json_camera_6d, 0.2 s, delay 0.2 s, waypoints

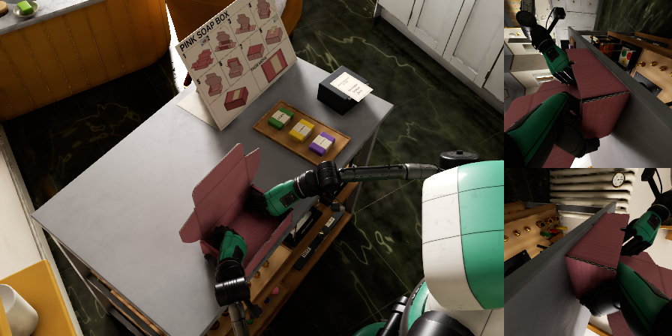R 24 90 1346, -58 -9 81, -61 70 -36, 3, tips 15 35 124, 24 54 125, 3 53 124, -13 52 121, -27 52 109. L -89 204 1234, -61 0 79, -61 65 -46, 34, tips 14 -17 125, 20 -65 125, 4 -67 125, -12 -61 122, -28 -63 110. Base. Camera 1904, -1 -59 -81
{"right": {"position": [0.024, 0.090, 1.346], "rotation": [0.540, 0.706, 0.459, -0.612, 0.704, -0.362], "gripper": 0.003, "thumb": [0.015, 0.035, 0.124], "index": [0.024, 0.054, 0.125], "middle": [0.003, 0.053, 0.124], "ring": [-0.013, 0.052, 0.121], "little": [-0.027, 0.052, 0.109]}, "left": {"position": [-0.089, 0.204, 1.234], "rotation": [0.511, 0.762, 0.397, -0.605, 0.647, -0.464], "gripper": 0.034, "thumb": [0.014, -0.017, 0.125], "index": [0.020, -0.065, 0.125], "middle": [0.004, -0.067, 0.125], "ring": [-0.012, -0.061, 0.122], "little": [-0.028, -0.063, 0.110]}, "base": [0.000, 0.000, 0.000]}

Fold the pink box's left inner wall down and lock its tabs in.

{"right": {"position": [0.025, 0.098, 1.356], "rotation": [0.552, 0.700, 0.453, -0.607, 0.710, -0.358], "gripper": 0.000, "thumb": [0.020, 0.073, 0.105], "index": [0.019, 0.036, 0.116], "middle": [0.004, 0.046, 0.120], "ring": [-0.012, 0.048, 0.120], "little": [-0.027, 0.052, 0.109]}, "left": {"position": [-0.092, 0.215, 1.247], "rotation": [0.527, 0.766, 0.369, -0.605, 0.643, -0.469], "gripper": 0.031, "thumb": [0.014, -0.020, 0.125], "index": [0.021, -0.064, 0.125], "middle": [0.004, -0.067, 0.125], "ring": [-0.012, -0.062, 0.122], "little": [-0.028, -0.064, 0.109]}, "base": [0.000, 0.000, 0.000]}
